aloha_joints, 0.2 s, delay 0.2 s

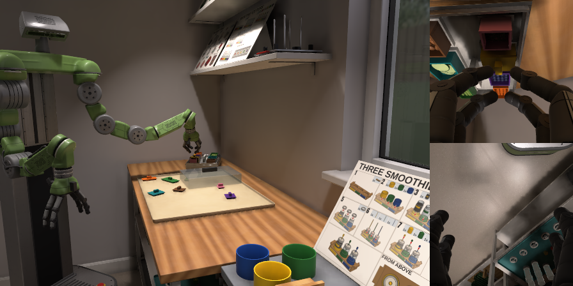R joints 6 -29 57 87 115 153 20, 399 -228 38, 0 0 -100, 0 100 0, 126, tips 18 -74 147, 18 74 147, -18 74 147, -18 -74 147. L joints 52 21 34 57 114 114 101, 354 730 118, -19 51 -84, -95 -30 4, 19, tips 18 18 146, 18 -18 146, -18 -12 145, -18 12 144. Torso joints 646. Base. Camera 1385 -988 480, -45 88 -16, 89 45 -1
[0.899, 0.372, 0.596, 0.989, 1.995, 1.997, 1.761, 0.15, 0.018, 0.018, 0.146, 0.018, -0.018, 0.146, -0.018, -0.012, 0.145, -0.018, 0.012, 0.144, 0.100, -0.514, 0.999, 1.519, 2.014, 2.675, 0.344, 1.00, 0.018, -0.074, 0.147, 0.018, 0.074, 0.147, -0.018, 0.074, 0.147, -0.018, -0.074, 0.147, 0.646, 0.000, 0.000, 0.000]

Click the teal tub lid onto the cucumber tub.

[0.765, 0.068, 0.799, 1.188, 1.909, 2.182, 1.628, 0.15, 0.019, 0.018, 0.147, 0.018, -0.017, 0.145, -0.018, -0.017, 0.147, -0.018, 0.018, 0.147, 0.098, -0.492, 0.956, 1.544, 2.006, 2.685, 0.337, 1.00, 0.018, -0.074, 0.147, 0.018, 0.074, 0.147, -0.018, 0.074, 0.147, -0.018, -0.074, 0.147, 0.649, 0.000, 0.000, 0.000]
